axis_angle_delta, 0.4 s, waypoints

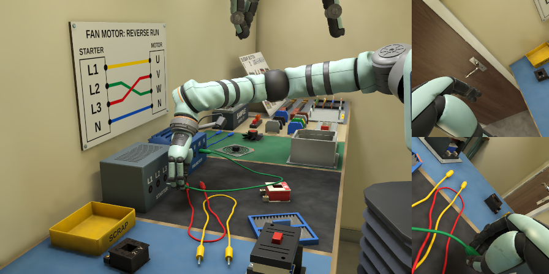R 598 -105 54, 0 0 -100, 36 93 0, 8, tips 13 29 104, 20 49 105, 6 49 105. L 467 311 392, 0 0 -100, -100 0 0, 80, tips 13 6 105, 18 -86 105, 3 -86 105. Base. Camera 558 702 391, -2 -96 -27, -100 2 -1

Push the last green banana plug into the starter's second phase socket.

right position: 1.5 -0.6 0.0; rotation: -0.32 -0.14 0.94 0.2; gripper: 0.0; thumb: 0.1 1.2 -0.4; index: -0.1 -0.6 -0.2; middle: 0.0 -0.5 -0.2
left position: 0.0 0.0 0.0; thumb: 0.0 0.0 0.0; index: 0.0 0.0 0.0; middle: 0.0 0.0 0.0
base: 0.0 0.0 0.0
